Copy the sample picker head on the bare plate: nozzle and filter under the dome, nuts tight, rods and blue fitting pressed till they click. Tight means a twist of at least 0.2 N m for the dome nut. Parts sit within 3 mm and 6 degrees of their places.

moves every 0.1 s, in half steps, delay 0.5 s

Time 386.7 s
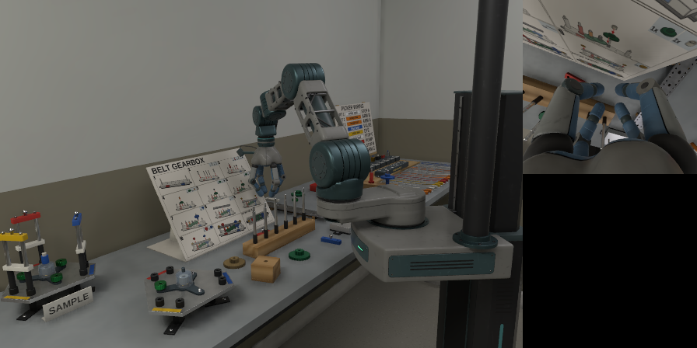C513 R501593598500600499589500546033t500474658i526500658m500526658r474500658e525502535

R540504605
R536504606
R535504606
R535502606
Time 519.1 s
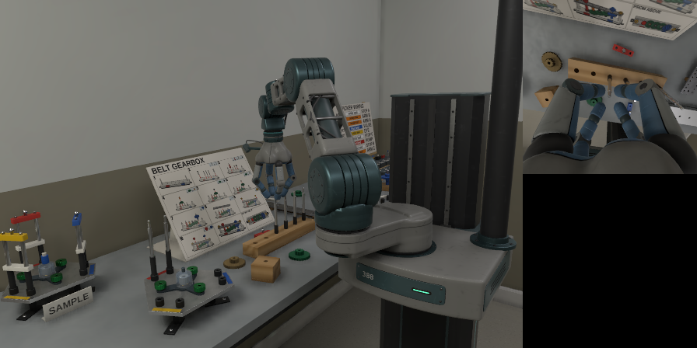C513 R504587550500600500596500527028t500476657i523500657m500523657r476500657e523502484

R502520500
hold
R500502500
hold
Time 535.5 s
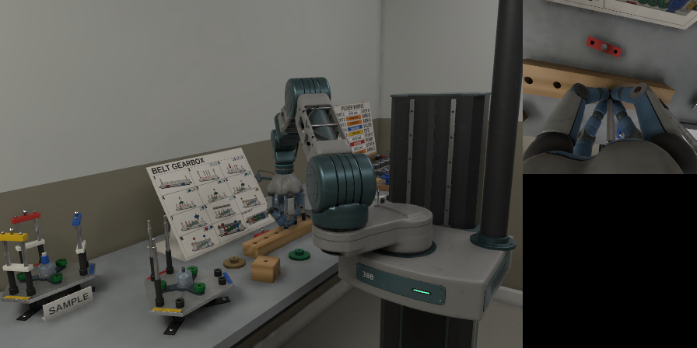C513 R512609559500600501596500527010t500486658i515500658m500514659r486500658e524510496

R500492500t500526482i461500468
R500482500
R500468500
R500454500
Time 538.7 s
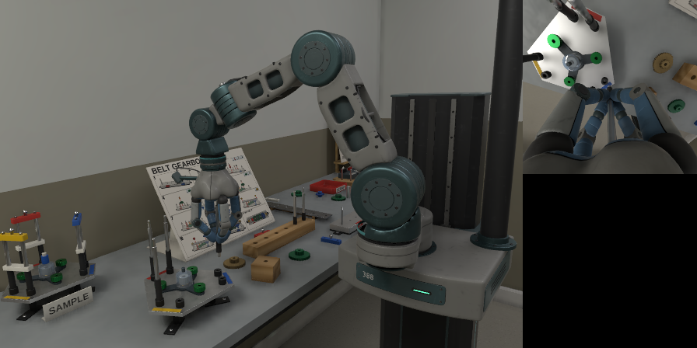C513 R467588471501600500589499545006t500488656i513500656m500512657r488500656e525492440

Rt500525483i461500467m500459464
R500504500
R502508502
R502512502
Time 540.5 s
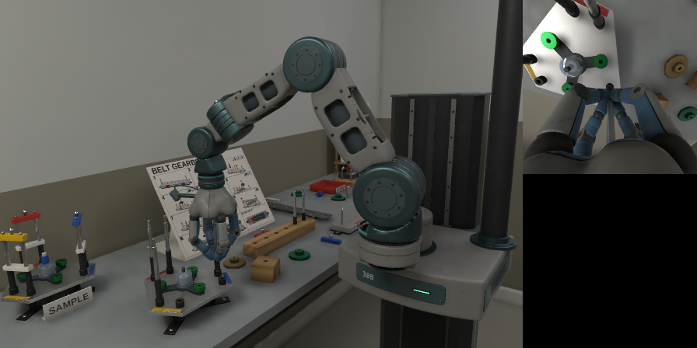C513 R467596470500600500589500545006t500488656i513500656m500512657r488500656e522494441

R500512500
R500504502
R500498502
R500492502
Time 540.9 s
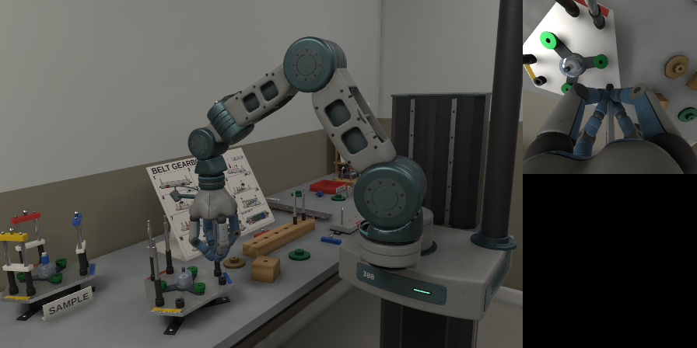C513 R467597470500600500589500545005t500488656i513500656m500512657r488500656e522494442

hold
R500492500
hold
hold
R500496500t500514491i478500486m500477485r523500485
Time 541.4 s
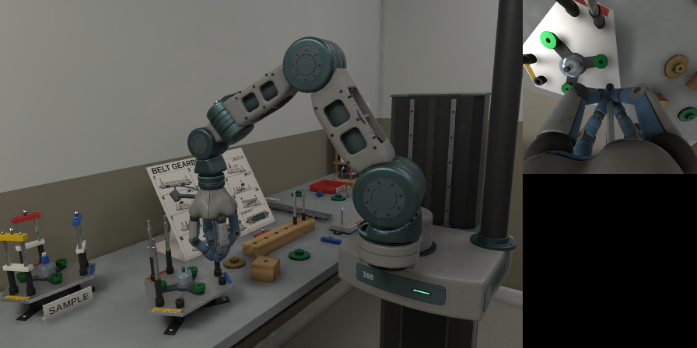C513 R467596470501600500589499545006t500488656i513500656m500512657r488500656e522494441

R500500500t500499500i501500500m500499500r501500500
Rt500498500i502500500m500502500r498500500
R500498500t500496500i504500500m500504500r496500500
R500490500t500493500i507500500m500509499r491500499
R500478500t500491501i508500501m500510500r490500500
R500452500t500494501i505500501m500507500r493500500
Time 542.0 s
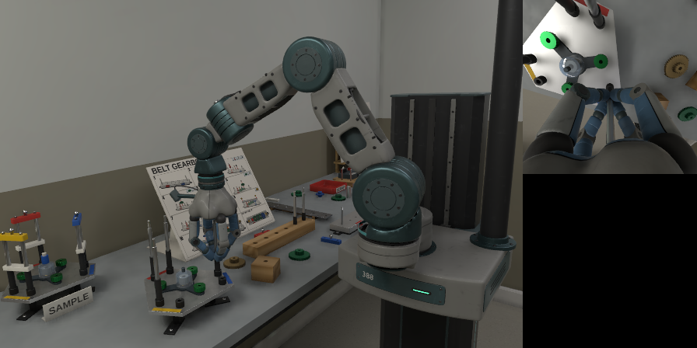C513 R467596470500600500589500545008t500487656i514500656m500513657r487500657e522494441

R500426500i503500501m500503501
R500406500
R503400504
R509412517
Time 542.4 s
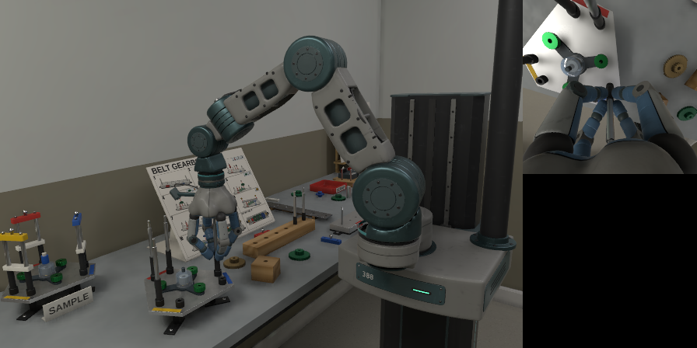C513 R467594470500600500589500545023t500479656i521500657m500521657r480500657e523493441

R520434535500502498500
R531466560500504498500
R543492580498506500500
R551508593498506500500e503506532
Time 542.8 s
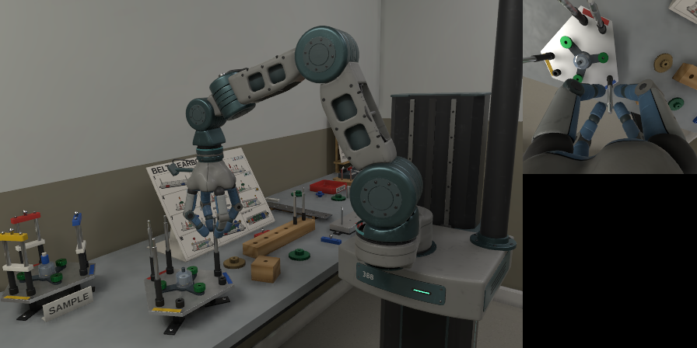C513 R467575470500600501589500545029t500477657i523500658m500524658r476500657e529489438

R553512597500506500500
R553514595
R551514597502504498500
R551512597502506498500
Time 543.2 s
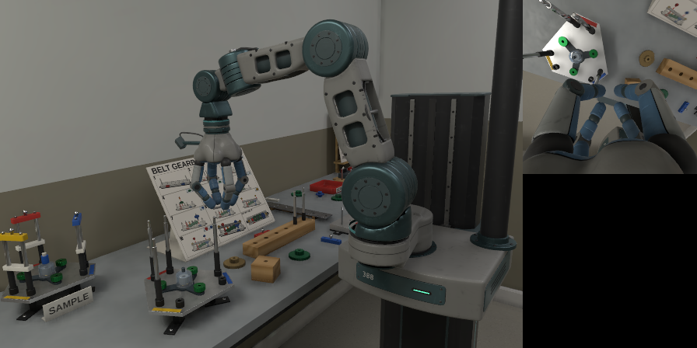C513 R473567482500600500590500543029t500477657i523500658m500524658r476500657e531488441

R553510597500506500500
R551512597500506500500
R551514597502506500500
R551512595502506500500
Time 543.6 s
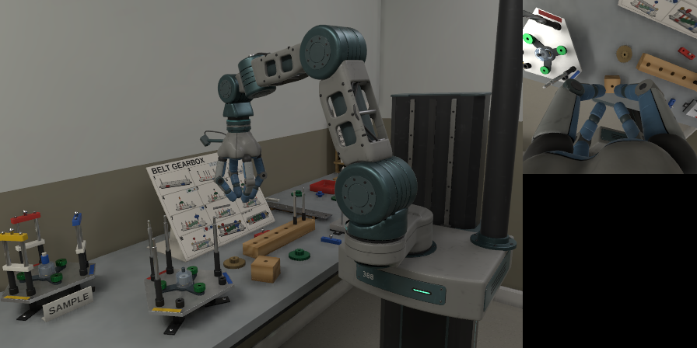C513 R484570502500600500592500540029t500477657i523500658m500524658r476500657e530489449

R553512595502506500500
R553512597500506500500
R551512597500506500500e497528575
R551512597502506500500
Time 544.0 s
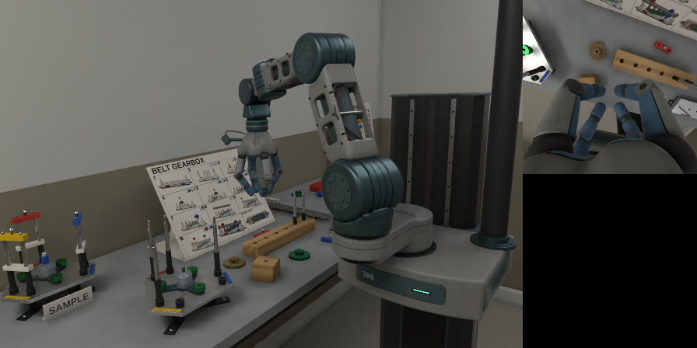C513 R495572523500600500593500536029t500477657i523500658m500524658r476500657e527491461

R553514595502504500500
R549512594502504500500
R546512586502506500500
R536508563
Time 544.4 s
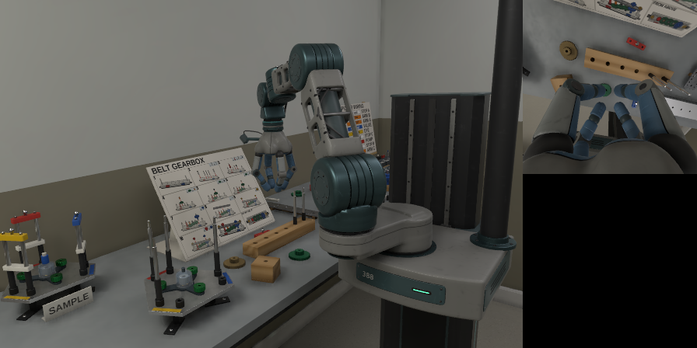C513 R506574544500600499595500532029t500477657i523500658m500524658r476500657e526495476

R523504541
R509502521
hold
hold
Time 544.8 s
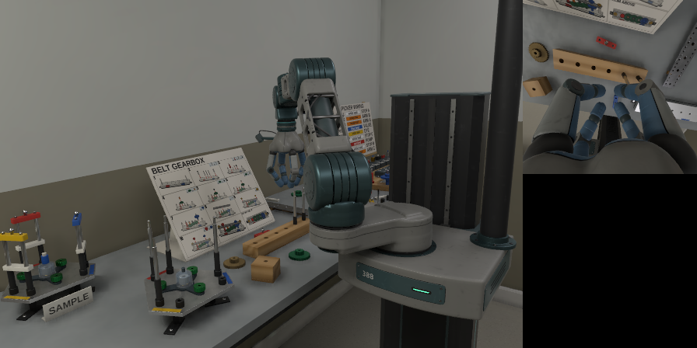C513 R517577564500600500596500528029t500477657i523500658m500524658r476500657e526501493

R500498498500502500500
hold
R500500500
R500502500
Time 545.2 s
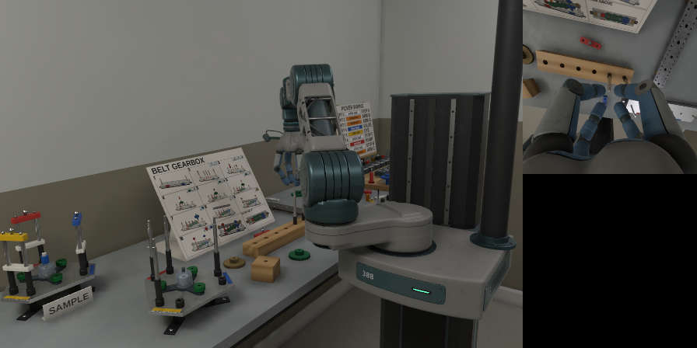C513 R520578569500600500596500528029t500477657i523500658m500524658r476500657e526503498

R502516498
R502534498
R502560498
R500582498500498500500
R500594500e500534516
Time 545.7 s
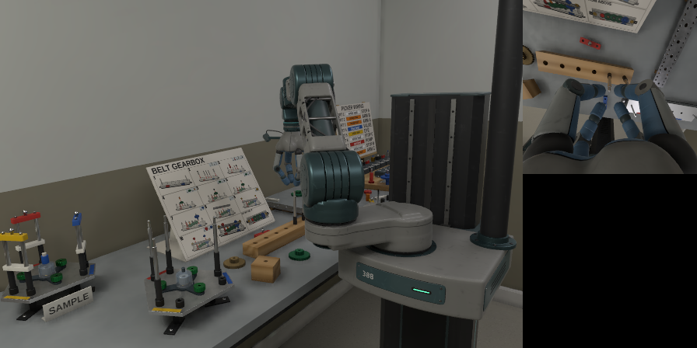C513 R520578569500600500596500527029t500477657i523500658m500524658r476500657e526503498

R500592500e500536516
R500576498e500532514
R500558500
R500536500
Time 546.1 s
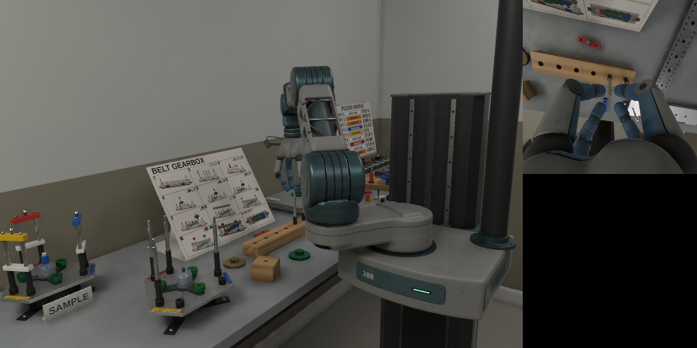C513 R520587569500600500596500527029t500477657i523500658m500524658r476500657e526506500

R502520500
R500508500
R500502500
hold
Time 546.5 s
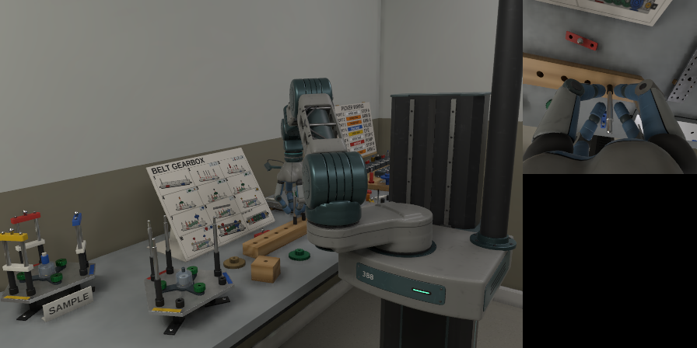C513 R520605569500600500596500528029t500477657i523500658m500524658r476500657e526513503

hold
Rt500504501i495500500m500494500r504500501
hold
Rt500505500i495500499m500494499r504500500
